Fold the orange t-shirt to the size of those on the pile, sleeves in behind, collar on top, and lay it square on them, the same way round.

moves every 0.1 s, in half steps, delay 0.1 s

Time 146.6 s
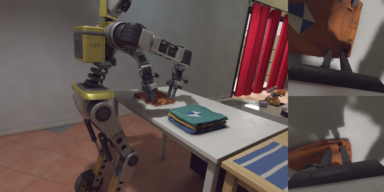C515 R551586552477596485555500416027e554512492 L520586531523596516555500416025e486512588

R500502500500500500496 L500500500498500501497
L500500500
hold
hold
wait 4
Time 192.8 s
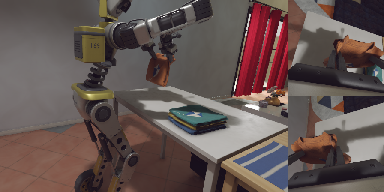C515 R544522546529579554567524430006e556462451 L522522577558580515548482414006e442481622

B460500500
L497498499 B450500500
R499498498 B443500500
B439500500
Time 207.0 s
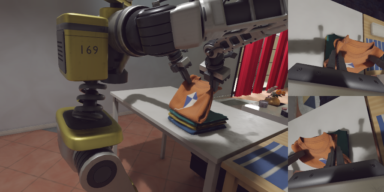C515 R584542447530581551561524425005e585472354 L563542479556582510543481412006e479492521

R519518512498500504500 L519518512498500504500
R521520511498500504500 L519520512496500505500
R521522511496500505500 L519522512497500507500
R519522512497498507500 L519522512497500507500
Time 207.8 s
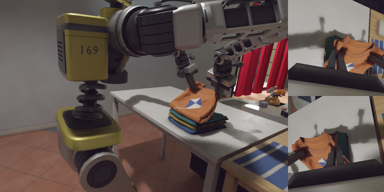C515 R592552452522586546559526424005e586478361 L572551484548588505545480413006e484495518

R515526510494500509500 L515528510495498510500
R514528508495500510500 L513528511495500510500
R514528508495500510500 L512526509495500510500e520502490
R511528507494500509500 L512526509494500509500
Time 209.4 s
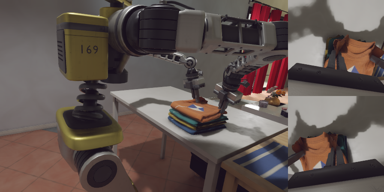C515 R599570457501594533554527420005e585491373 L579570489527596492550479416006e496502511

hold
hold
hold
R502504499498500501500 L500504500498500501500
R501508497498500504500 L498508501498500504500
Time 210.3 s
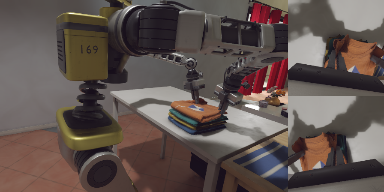C515 R599571456498595532552528420005e585493374 L579572489524596490550478416006e497503510

hold
L498504501499500503500
hold
hold
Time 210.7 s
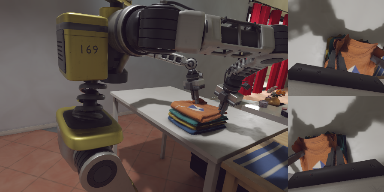C515 R599572456497595531552528419005e585493374 L578572489523597489551478417006e497503510

hold
R501506495498500501510 L498504504500500500508
R504506491498500501517 L495504508500500500516
R505504490 L495502510
R505500492499500498508 L495498510500500500508
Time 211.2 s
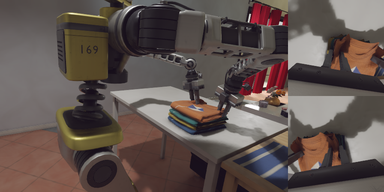C515 R599572455497595531552528419022e585494373 L578572490523597489551478417022e496504511

R506500491 L493498511
R506500491500500500506 L495500510500500500506
R507498489 L496500509
R505498490500498500504 L494498509500500500504
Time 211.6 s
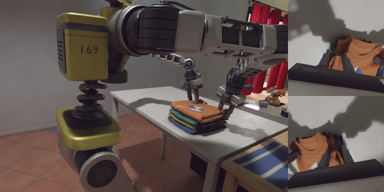C515 R601572453497595530552527419036e585493371 L576572492523597489551478417036e494503512

R507496489 L493498511
R509496488 L494496513
R511496487 L492496514
R510494485 L490494515
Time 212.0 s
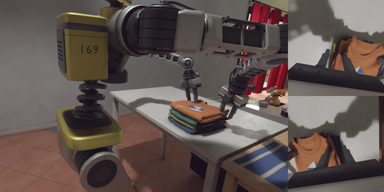C515 R603571450497595530553527420040e586493368 L575571495523597489551478417040e492503513

R510492485 L489492516
R510490485 L490490515
R508488486 L492488514
R508482486 L491482512
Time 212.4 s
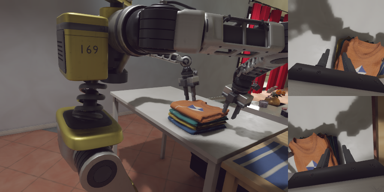C515 R605569447497595530553527420040e586492365 L573569498523597489551478417040e490502515

R507472489 L492472510
R505462492 L495462508
R505452497 L499452505
R503446501 L501446502
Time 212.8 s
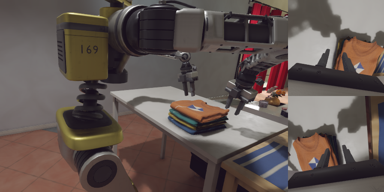C515 R606561445497595531553527420040e587488362 L571561500523597489551478417040e488498516

R502442503498500504500e498468504 L504440500498500504500
R500442504495500508500 L504442500497500507500
R501448506495500508500 L506450499495500508500
R500458507495500508500 L506458499495500508500
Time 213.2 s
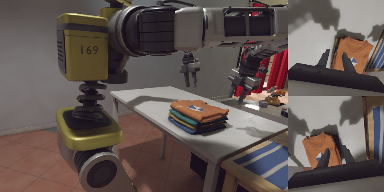C515 R606549446494596528552527419040e586482364 L572549500520597487552478417040e490493516

R501468506497500507500 L506468499497500507500
R500480504496500505500 L504478500499500505500
R501490502 L502490499498500504500
hold
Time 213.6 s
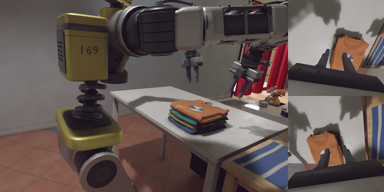C515 R606544447490596526551527418040e585481366 L573544500516598485553479418040e493491514

hold
hold
R490500492500500500503 L491498496500500500503
R481500484501500502507 L480494491498500501507
R475496478 L474492488
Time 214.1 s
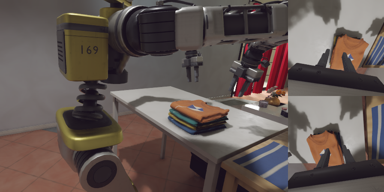C515 R605544446490596526551527418047e586480364 L572544499515598484553478418047e491491515

R473496474501500502505 L470490485498502504504
R469496472 L465490484
R465496470499500503505 L464488482498500504506
R461494467499498503500 L461488482496500505500
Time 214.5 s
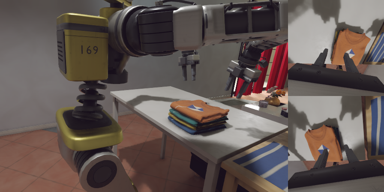C515 R599543440489596527550528418057e586479356 L565541496513598483552478418057e486490518

R461496467499498503506e496486463 L460488480495500503505
R460496466 L457488479495500503500
R460494466499500503505 L457488479496502505506
R462496465 L460488480498502504500
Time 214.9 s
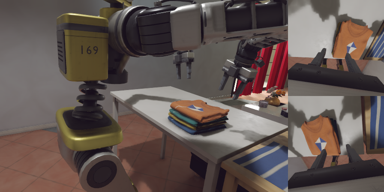C515 R590542433487596526550529419068e585476347 L556539492511597479553477418068e479489521

R462496465499498503505 L460488480498500504505
R461496467500498504500 L460488480496500505500
R463496471500500504504 L463488481496502505504e478492506
R469496472 L466488483e480490505
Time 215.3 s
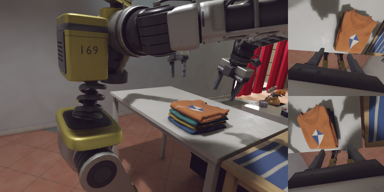C515 R581541425485595526550530419077e583476339 L547536487508597477553477418077e474488522

R470496474500498500503 L467490485497500502503e475492506
R472496477501498502500e492498475 L473494486497500502500
R480496482499500503500 L478494490498500504500
R489498490 L487496494
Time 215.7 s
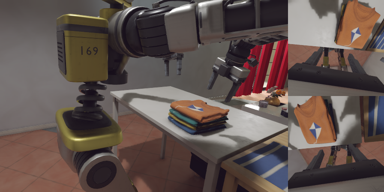C515 R575540420484595527550531419080e582475334 L540534484506597475553476419080e470486523

hold
hold
R500500500
hold
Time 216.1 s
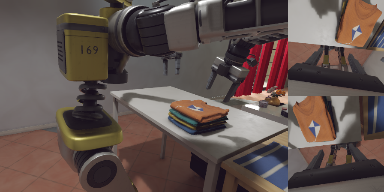C515 R574540419484595526550531419080e582475333 L539534483505597475553476419080e470486523

hold
hold
hold
hold
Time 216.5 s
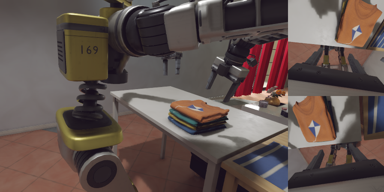C515 R574540419484595526550531419080e582476333 L539534483505597475553476419080e470486523

hold
hold
hold
hold
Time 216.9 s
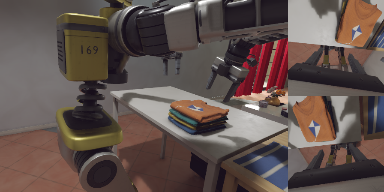C515 R574540419484595526550531419080e582476333 L539534483505597475553476419080e470486523

done
